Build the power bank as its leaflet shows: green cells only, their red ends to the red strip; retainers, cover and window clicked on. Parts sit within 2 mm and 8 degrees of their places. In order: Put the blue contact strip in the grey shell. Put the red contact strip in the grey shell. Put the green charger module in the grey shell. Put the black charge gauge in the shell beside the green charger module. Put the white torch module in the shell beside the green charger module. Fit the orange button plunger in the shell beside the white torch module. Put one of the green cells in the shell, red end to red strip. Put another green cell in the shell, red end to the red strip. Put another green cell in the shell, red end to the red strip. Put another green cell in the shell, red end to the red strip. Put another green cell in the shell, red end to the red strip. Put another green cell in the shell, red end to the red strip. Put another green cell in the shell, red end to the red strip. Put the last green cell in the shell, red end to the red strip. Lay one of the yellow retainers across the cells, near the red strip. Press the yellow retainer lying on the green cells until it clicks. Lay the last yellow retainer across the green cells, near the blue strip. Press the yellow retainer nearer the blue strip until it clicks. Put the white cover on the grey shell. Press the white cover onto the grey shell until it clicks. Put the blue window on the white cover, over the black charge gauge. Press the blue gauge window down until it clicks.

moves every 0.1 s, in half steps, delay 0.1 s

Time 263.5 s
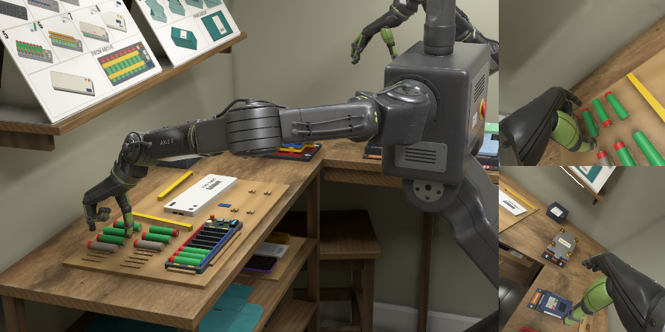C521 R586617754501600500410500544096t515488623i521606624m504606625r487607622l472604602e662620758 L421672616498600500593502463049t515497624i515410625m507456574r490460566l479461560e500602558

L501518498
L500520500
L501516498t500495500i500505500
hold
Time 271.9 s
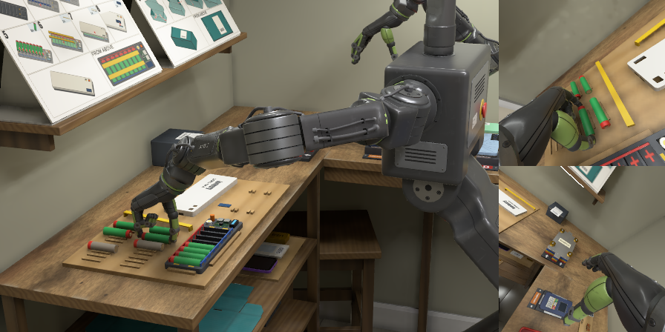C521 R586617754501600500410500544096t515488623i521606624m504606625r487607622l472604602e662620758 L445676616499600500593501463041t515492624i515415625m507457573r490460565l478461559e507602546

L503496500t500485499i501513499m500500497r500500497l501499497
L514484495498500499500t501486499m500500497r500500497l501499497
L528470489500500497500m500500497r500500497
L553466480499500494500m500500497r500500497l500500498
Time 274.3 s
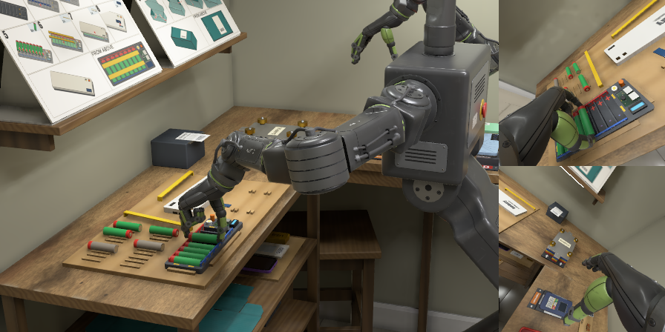C521 R586617754501600500410500544096t515488623i521606624m504606625r487607622l472604602e662620758 L471673607501600499593499464041t515491624i515416625m507455562r490458556l478458551e524607529

hold
hold
hold
L500500500t500491500i501510500r500499500
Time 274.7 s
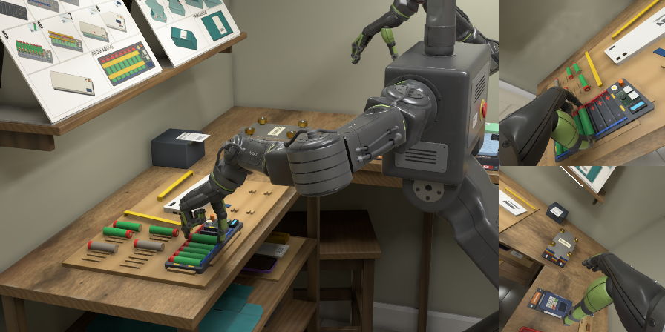C521 R586617754501600500410500544096t515488623i521606624m504606625r487607622l472604602e662620758 L471674607500600500593500464041t515491624i515416625m507455562r490458556l478458551e525608529

Lt500497500i500503500r500499500
Lt500501500i500499500r500501500
Lt500503500i500497500r500501500
Lt500504500i500496500
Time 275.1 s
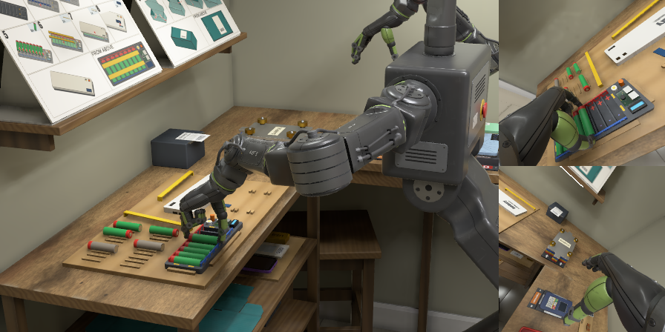C521 R586617754501600500410500544096t515488623i521606624m504606625r487607622l472604602e662620758 L471674607500600500593500464043t515493624i515414625m507455562r490458556l478458551e525608529

hold
L499496502i500497500m500501502r500500502l500501501
L493486502t500501500m500501507r500500504l500501503
L482478507t500501500m500502507r500501503l501503504
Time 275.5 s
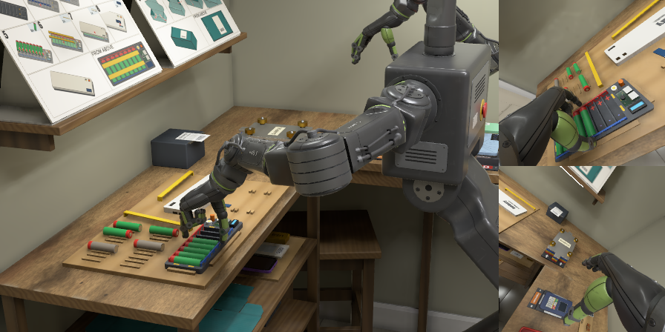C521 R586617754501600500410500544096t515488623i521606624m504606625r487607622l472604602e662620758 L471673607500600500593500464048t515496624i515410625m507456564r490458557l478459551e525608529

L455484516m500501507r500501506l501501505
L427494527m500500505
L403498535r500500504l500500502
L391500541m500500502l500500502
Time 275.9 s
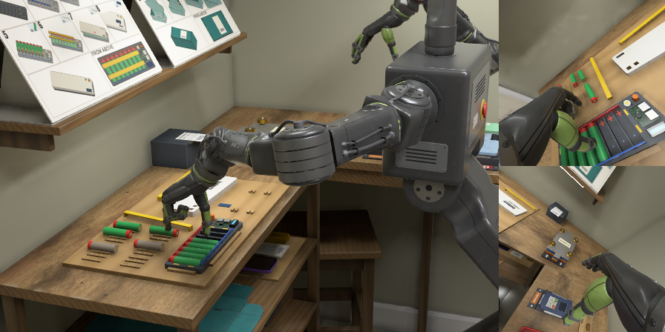C521 R586617754500600500410500544096t515488623i521606624m504606625r487607622l472604602e662620758 L460670611500600500593500464048t515497624i515410625m507457573r490460564l479461557e519605534

L387500543r500500502e434480578
L389500541l500500502e440484580
L393498539500500503500e447494580
L406502534e458498576
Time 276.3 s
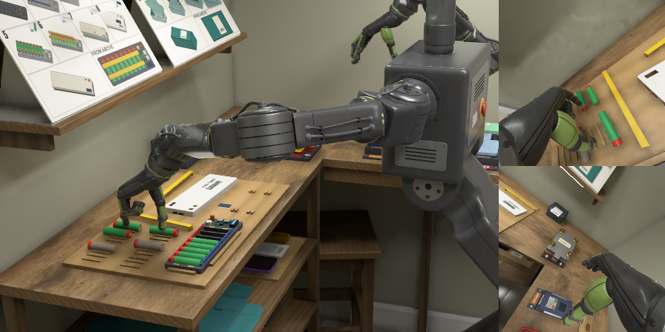C521 R586617754501600500410500544096t515488623i521606624m504606625r487607622l472604602e662620758 L436670620501600500593500463048t515497624i515410625m507457574r490460566l478461559e505601550

L435506523
L462504511
L483502502500500503500
hold
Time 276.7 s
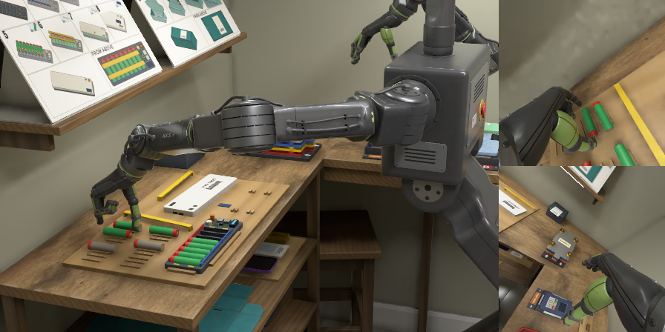C521 R585617754501600500410500544096t515488623i521606624m504606625r487607622l472604602e662620758 L423672625500600500593500463048t515497624i515410625m507457574r490459566l478461559e498602562

hold
hold
L501498498
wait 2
L502496497
hold
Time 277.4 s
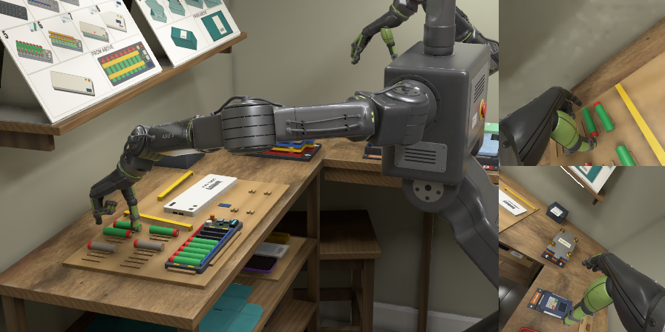C521 R586617754501600500410500544096t515488623i521606624m504606625r487607622l472604602e662620758 L423672625499600500593501463048t515497624i515410625m507457574r490459566l478461559e497602563

L501498498
hold
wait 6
L503506500
L503514500
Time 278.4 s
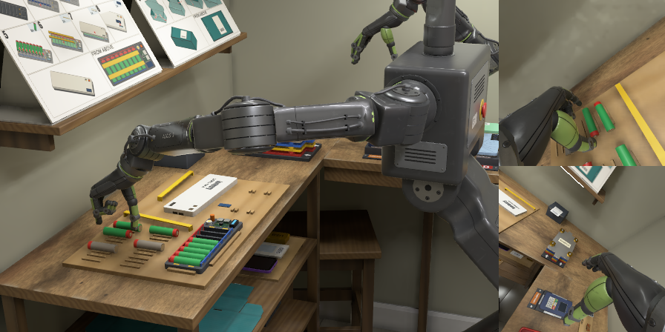C521 R586617754501600500410500544096t515488623i521606624m504606625r487607622l472604602e662620758 L423672625499600500593501463048t515497624i515410625m507457574r490459566l478461559e498602562

L501518498
L500516500t500496500i500505500
L500510500
Lt500496500i500505500
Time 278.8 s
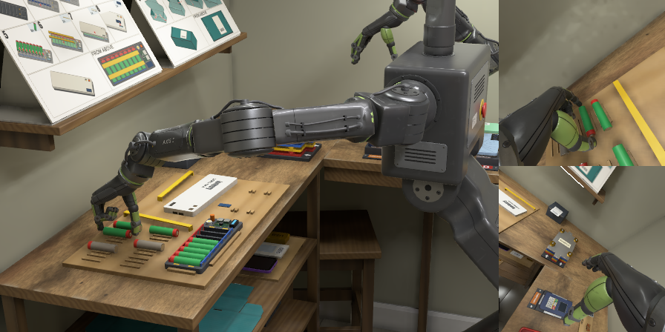C521 R585617754501600500410500544096t515488623i521606624m504606625r487607622l472604602e662620758 L423676625499600500593501463045t515495624i515413625m507457574r490459566l478461559e497604563

Lt500496500i500505500
Lt500496500i501500500
Li500504500
Lt501492500i501509500m500500498r500500497l501500498
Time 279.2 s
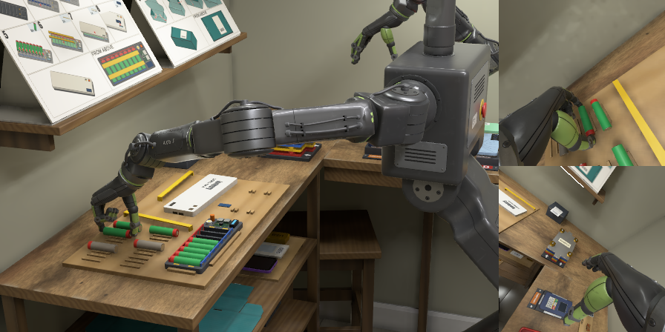C521 R586617754501600500410500544096t515488623i521606624m504606625r487607622l472604602e662620758 L423676625499600500593501463041t515492624i515415625m507457574r490459566l478461559e497604563

Lt501488499i501514499m500500497
L503494500500502500500m500500497r500500497l501499497
L510480497500514500500t500486499i501514499m500500497r500500497
L516466495500530500500m500500497l500500498
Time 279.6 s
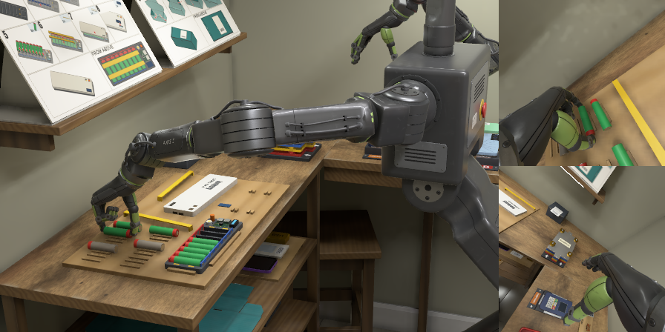C521 R585617754501600500410500544096t515488623i521606624m504606625r487607622l472604602e662620758 L424675625499600500592501462040t515492624i515417625m507457571r490459563l479460557e497604563

L527468491500548500500m500500497r500500497l500500498
L537478491500564497500t501486499m500500497l500500498
L541488489500574497500m500500497r500500497l500499498
L544492488498580499500
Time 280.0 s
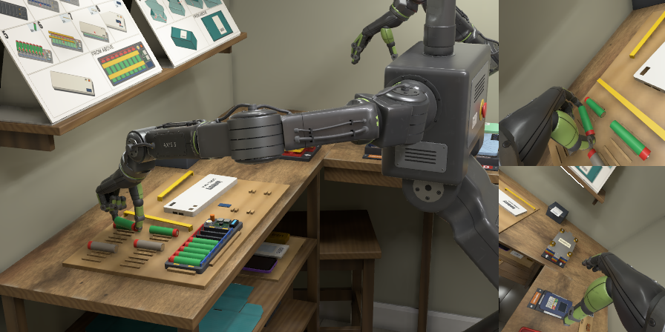C521 R586617754501600500410500544096t515488623i521606624m504606625r487607622l472604602e662620758 L430670623500600499571499430040t515492624i515417625m507457567r491460560l479460554e500604556

L547496488498584499500m500500497r499499498l500499498
L550498487498590499500
L554500485497596498500
L556498485497600498500m500498499r500499499l500499499e488508526
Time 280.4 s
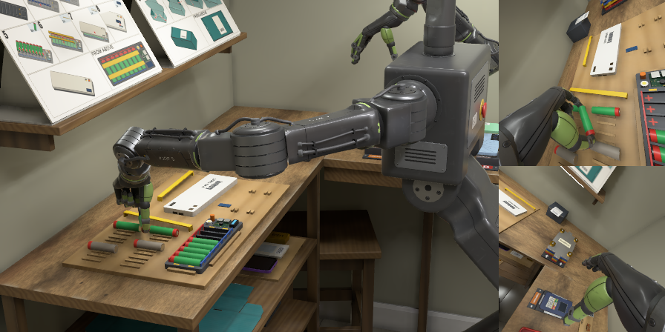C521 R586617754501600500410500544096t515488623i521606624m504606625r487607622l472604602e662620758 L440670621500600498515498401040t515491624i515417625m507457563r490459557l478459552e501610554

L556498485497600500500e484500531
L556498485497600500500
L558500486496600499500r500499499
L556500485497600500500
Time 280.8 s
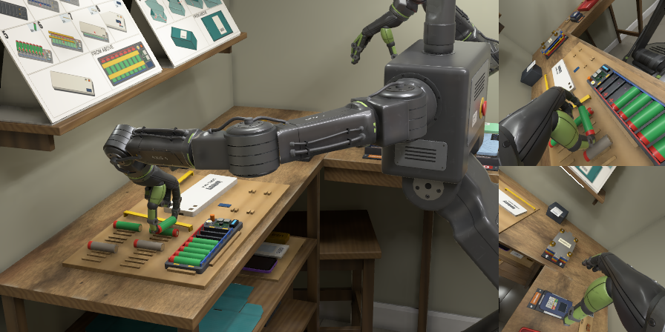C521 R585617754501600500410500544096t515488623i521606624m504606625r487607622l472604602e663620757 L452669618497600497445496417041t515491624i515417625m507455563r490458556l478458551e499611559

L555500484496600502500e489494524
L558500483496600502500e491486518
L556498482496598502500
L555496484498596503500
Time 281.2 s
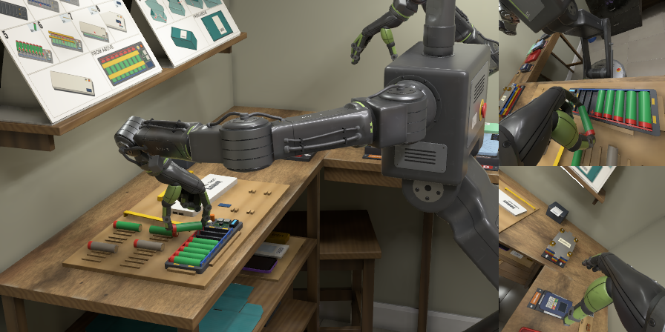C521 R585617754501600500410500544096t515488623i521606624m504606625r487607622l472604602e662620758 L464670615493600499403493475041t515491624i515417625m507455563r490457556l478458551e497610564

L549498485498588503500
L535500487499564502500
L522500491500540500500
L511498496500520500500
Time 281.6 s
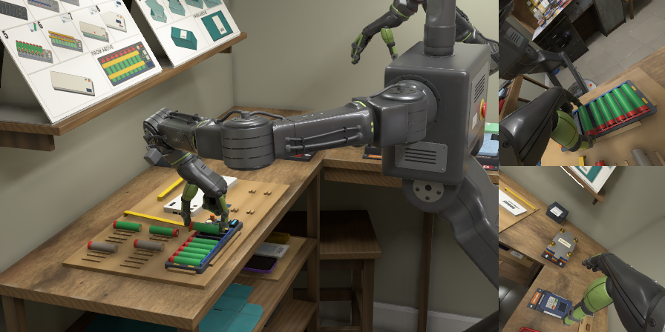C521 R586617754501600500410500544096t515488623i521606624m504606625r487607622l472604602e662620758 L473670612491600503405491531041t515491624i515417625m507455563r490457556l478458551e497609563

hold
hold
hold
hold
L501504498
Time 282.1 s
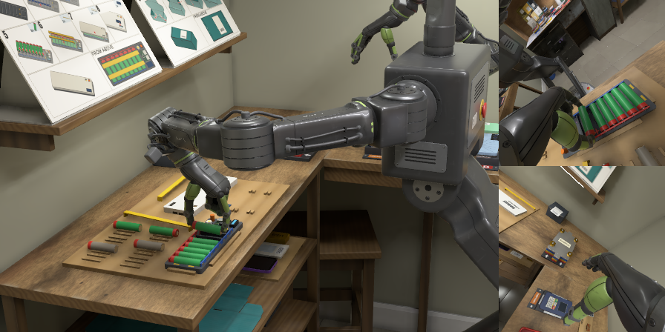C521 R586617754501600500410500544096t515488623i521606624m504606625r487607622l472604602e662620758 L474669612491600503407491536041t515491624i515417625m507455563r490457556l478458551e497609563

L501508498
L500510500e499496502
L500508500500498500500
L503504500
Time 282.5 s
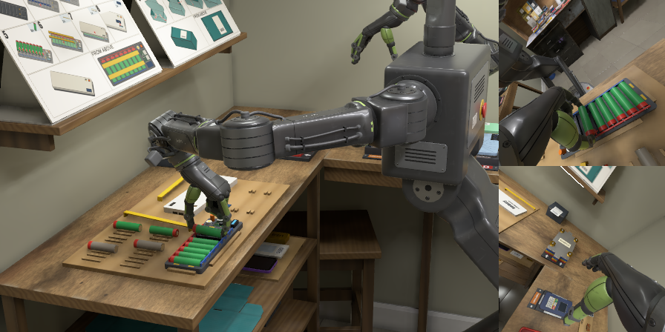C521 R586617754501600500410500544096t515488623i521606624m504606625r487607622l472604602e662620758 L474671612491600503407491536041t515491624i515417625m507455563r490457556l478458551e497609563

L505504496500500497500
L502504497497500490500
L497506500494500485500
L496506502494500488500
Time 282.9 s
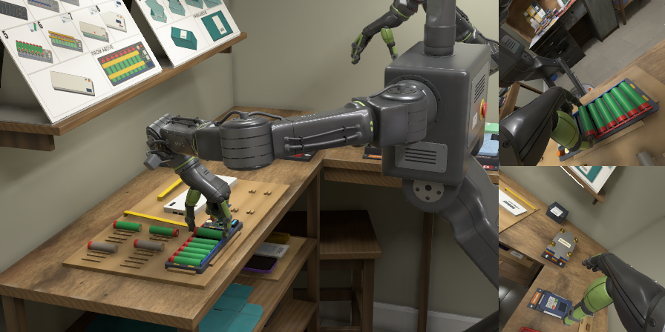C521 R586617754501600500410500544096t515488623i521606624m504606625r487607622l472604602e662620758 L474673612496600502406496535041t515492624i515417625m507455563r490457556l478458551e497610564

L497506500
hold
hold
hold
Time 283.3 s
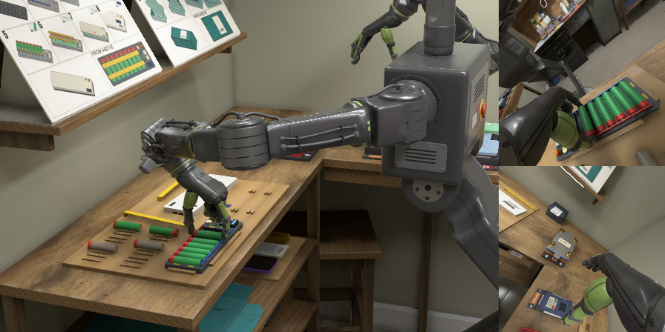C521 R586617754501600500410500544096t515488623i521606624m504606625r487607622l472604602e662620758 L474674612500600500406500535041t515491624i515417625m507455563r490457556l478458551e495611567

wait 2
Lt502486500
Lt501493500i500507500
Lt499500500i500500501
Lt499502500i500498500
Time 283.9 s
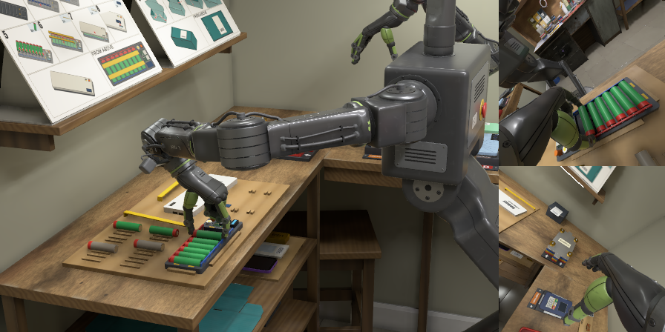C521 R586617754501600500410500544096t515488623i521606624m504606625r487607622l472604602e662620758 L474674612500600500406500535041t516492624i515417625m507455563r490457556l478458551e495611567

Lt500504500i501496500
Li500497500
Lt500503500i500498500
L500494500500494500500t500503500i500497500m500501505r500502503l500500502
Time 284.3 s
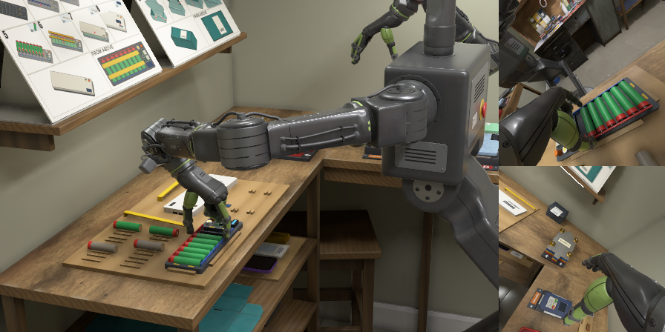C521 R586617754501600500410500544096t515488623i521606624m504606625r487607622l472604602e662620758 L474674612500600500406500535047t515495624i515412626m507455563r490457556l478458551e495611567

L496486502500480500500t500501500m500501506r500502506l501502505
L488484506500458500500m500500506r500502506l501503504
L481492508500432500500m500500506r500500502l501502504
L477498510500414500500m500501505r500500502l500500503e511502476
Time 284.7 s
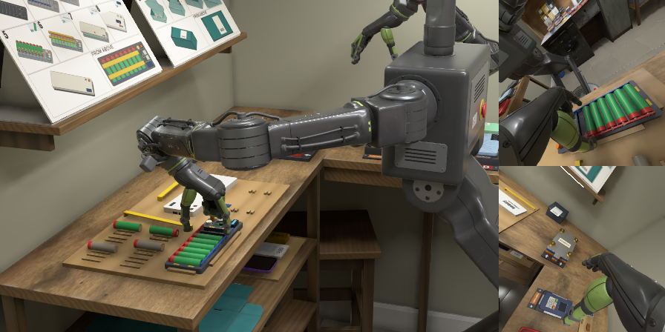C521 R586617754501600500410500544096t515488623i521606624m504606625r487607622l472604602e662620758 L473672613500600500402500520049t515497624i515410626m507456569r490460561l479460555e496611567

L473498512500404500500r500500502l500500503e517500465
L473498512502402501500e517500458
L473500512502402501500m499500501r500500502e522500451
L473498512502402501500r500500502
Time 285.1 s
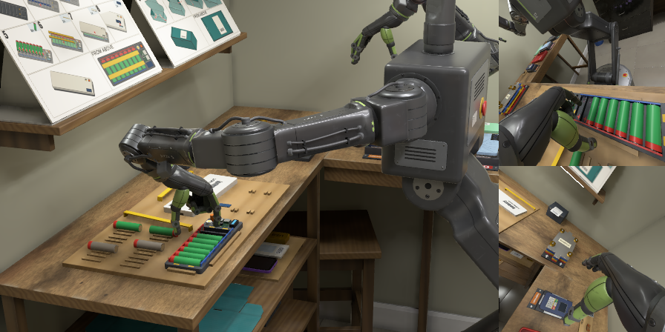C521 R585617754501600500410500544096t515488623i521606624m504606625r487607622l472604602e662620758 L467672616500600499412500453049t515497624i515410626m507457573r490460564l478461559e498612560

L475498513502402501500r500500502l500500501
L475500513500402500500
L475498513500402500500
L476498512500404503500e532484454
